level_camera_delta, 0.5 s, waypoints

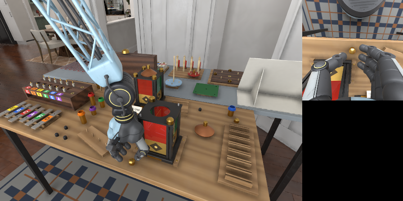R -98 483 412, -1 100 6, -92 -4 39, 34, tips 0 -30 176, 30 27 178, 0 28 178, -30 27 178. Base. Camera 541, -2 53 85, 100 4 0

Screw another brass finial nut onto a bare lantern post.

R500535500500500500499t500501500i500500500m500501500r500500500 B500500500
